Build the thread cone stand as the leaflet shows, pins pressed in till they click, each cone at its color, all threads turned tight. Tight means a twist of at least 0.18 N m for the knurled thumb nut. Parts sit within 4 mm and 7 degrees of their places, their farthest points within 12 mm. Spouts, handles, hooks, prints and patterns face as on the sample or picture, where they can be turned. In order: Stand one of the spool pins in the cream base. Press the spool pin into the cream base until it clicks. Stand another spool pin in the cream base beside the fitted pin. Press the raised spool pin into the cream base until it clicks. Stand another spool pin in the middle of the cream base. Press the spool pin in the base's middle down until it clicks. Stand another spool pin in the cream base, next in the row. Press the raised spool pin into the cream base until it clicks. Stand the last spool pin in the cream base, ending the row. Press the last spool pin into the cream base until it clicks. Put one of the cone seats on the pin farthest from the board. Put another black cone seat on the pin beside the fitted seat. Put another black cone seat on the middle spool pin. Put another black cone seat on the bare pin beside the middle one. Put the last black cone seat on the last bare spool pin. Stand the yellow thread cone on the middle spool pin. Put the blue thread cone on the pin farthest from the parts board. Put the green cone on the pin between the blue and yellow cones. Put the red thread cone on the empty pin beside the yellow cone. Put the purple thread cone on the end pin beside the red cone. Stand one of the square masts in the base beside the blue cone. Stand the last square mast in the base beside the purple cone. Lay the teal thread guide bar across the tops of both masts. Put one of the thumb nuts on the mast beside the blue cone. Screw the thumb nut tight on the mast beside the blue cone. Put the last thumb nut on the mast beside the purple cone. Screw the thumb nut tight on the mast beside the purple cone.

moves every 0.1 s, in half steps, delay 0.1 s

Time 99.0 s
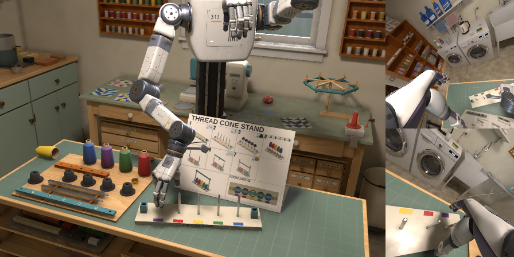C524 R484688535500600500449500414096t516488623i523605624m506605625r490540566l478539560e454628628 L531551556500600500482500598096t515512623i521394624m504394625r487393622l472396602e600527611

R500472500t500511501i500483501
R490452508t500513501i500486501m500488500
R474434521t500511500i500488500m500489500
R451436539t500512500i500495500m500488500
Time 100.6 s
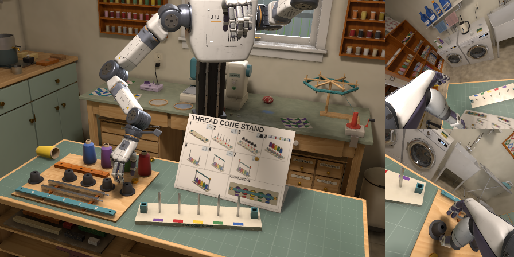C524 R442690568500600500449500414052t515513625i524580625m506581625r490540566l479539560e417617661 L531551556500600500482500598096t515512623i521394624m504394625r487393622l472396602e600527611

R500512500
hold
hold
hold
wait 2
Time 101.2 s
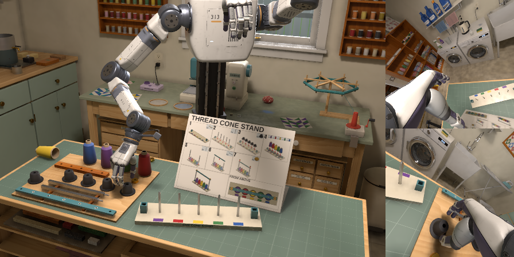C524 R442693568500600500449500414052t515513625i524580625m506581625r490540566l479539560e419618661 L531551556500600500482500598096t515512623i521394624m504394625r487393622l472396602e600527611

hold
R500498500
Re493494496
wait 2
R502500501
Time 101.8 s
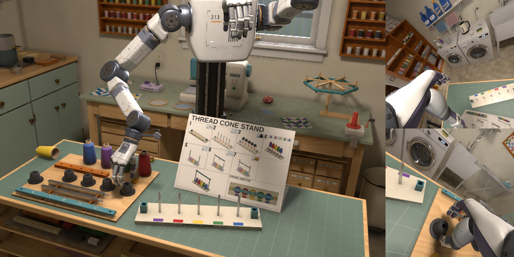C524 R442693568500600500449500414052t515513625i524580625m506581625r490540566l479539560e418618661 L531551556500600500482500598096t515512623i521394624m504394625r487393622l472396602e600527611

hold
R500508500
R500522500
R500532500t500505500i500495500m500495500
R500534500
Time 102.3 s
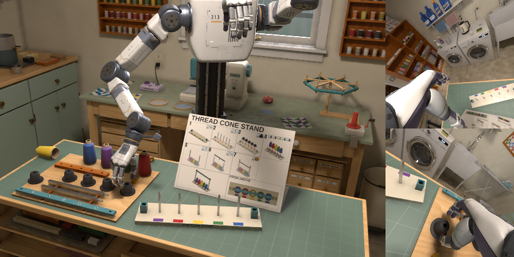C524 R442695569500600500449500414052t515513625i524580625m506581625r490540566l479539560e419619661 L531551556500600500482500598096t515512623i521394624m504394625r487393622l472396602e600527611

R500526500t500505500i500495500m500495500
R500512500t500505500i500495500m500495500
Ri500495500m500495500
Rt500504500i500495500m500495500
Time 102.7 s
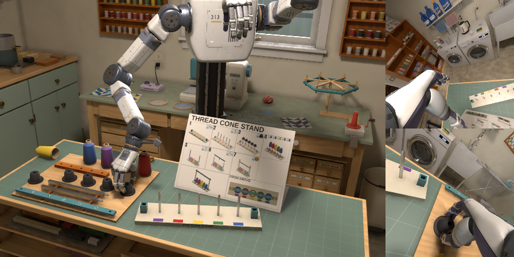C524 R442700568500600500449500414040t515519625i524574625m506574625r490540566l479539560e421621661 L531551556500600500482500598096t515512623i521394624m504394625r487393622l472396602e600527611

Rt500505500i500495500m500495500
Rt500500499i500499500m500495500
Rm500498500
Rt500507499i500496499m500499499r500500499l500500499
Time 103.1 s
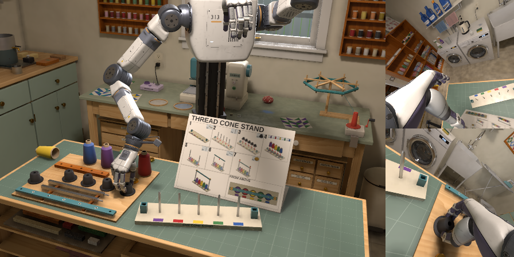C524 R442700568500600500449500414033t515521625i524570626m506569626r490540566l479539560e421621661 L531551556500600500482500598096t515512623i521394624m504394625r487393622l472396602e600527611

Rt501514498i499494499m500497499r500500497l500500497
R503492499500498500500t501510499i500496499m500498499l501500497
R506476499500496500500t501509499i499495499m500496499r500500497l501501497
R522460493500490500500t501510498i499493498m500495498r500500497l501501497
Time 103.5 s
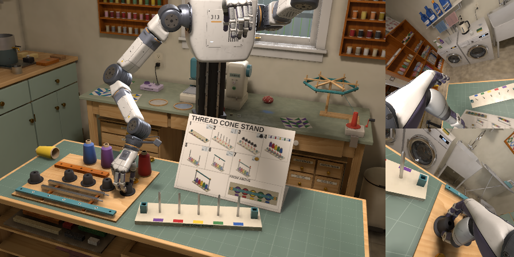C524 R442699568500600500450500413031t515523624i524570626m506569625r490540564l479539558e421621661 L531551556500600500482500598096t515512623i521394624m504394625r487393622l472396602e600527611

R548450481500482500500t501511498r500500497
R572448473500478500500r500500497l500500498
R587448468500478500500i499494499r500500497l500500498
R594454466502478501500t501512498l500500498e525510454
